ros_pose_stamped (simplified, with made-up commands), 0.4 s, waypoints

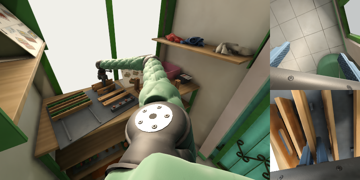R 671 -893 71, 0 0 -100, -86 50 0, 8. L 457 465 51, 6 17 -98, 25 -96 -15, 110. Base. Head -72 34. Camera 86 -87 660, 26 -78 -56, -95 -31 0
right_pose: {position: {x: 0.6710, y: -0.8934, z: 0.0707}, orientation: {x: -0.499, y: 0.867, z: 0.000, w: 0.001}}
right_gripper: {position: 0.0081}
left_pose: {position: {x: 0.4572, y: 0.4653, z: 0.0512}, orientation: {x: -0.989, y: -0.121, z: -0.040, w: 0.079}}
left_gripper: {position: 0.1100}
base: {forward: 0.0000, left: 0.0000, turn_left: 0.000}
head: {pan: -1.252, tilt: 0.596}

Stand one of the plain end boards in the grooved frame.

right_pose: {position: {x: 0.6372, y: -0.9096, z: 0.1687}, orientation: {x: -0.466, y: 0.885, z: -0.001, w: 0.002}}
right_gripper: {position: 0.0000}
left_pose: {position: {x: 0.4570, y: 0.4658, z: 0.0510}, orientation: {x: -0.989, y: -0.121, z: -0.040, w: 0.079}}
